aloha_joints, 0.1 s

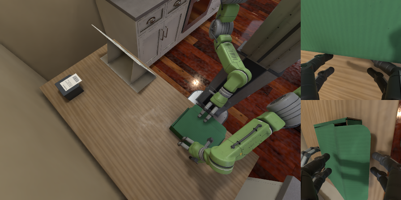R joints -49 -52 53 94 -3 -82 -101, 368 -27 901, 58 4 -81, -81 6 -58, 90, tips 18 -53 147, 18 54 146, -18 53 147, -18 -53 146. L joints -12 15 44 23 46 -96 -53, 575 19 858, -1 -30 -96, 3 95 -30, 76, tips 18 46 147, 18 -46 146, -18 -46 147, -18 46 147. Torso joints 803. Base. Camera 766 -95 1625, -31 -27 -91, -70 72 2
[-0.207, 0.270, 0.771, 0.402, 0.808, -1.674, -0.933, 0.60, 0.018, 0.046, 0.147, 0.018, -0.046, 0.146, -0.018, -0.046, 0.147, -0.018, 0.046, 0.147, -0.858, -0.909, 0.920, 1.636, -0.049, -1.433, -1.759, 0.72, 0.018, -0.053, 0.147, 0.018, 0.054, 0.146, -0.018, 0.053, 0.147, -0.018, -0.053, 0.146, 0.803, 0.000, 0.000, 0.000]

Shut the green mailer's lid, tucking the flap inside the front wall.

[-0.207, 0.271, 0.771, 0.402, 0.808, -1.674, -0.934, 0.61, 0.018, 0.046, 0.147, 0.018, -0.047, 0.147, -0.018, -0.046, 0.147, -0.018, 0.046, 0.147, -0.813, -0.870, 0.905, 1.612, -0.081, -1.382, -1.811, 0.71, 0.018, -0.052, 0.146, 0.018, 0.054, 0.147, -0.018, 0.053, 0.147, -0.018, -0.053, 0.146, 0.803, 0.000, 0.000, 0.000]
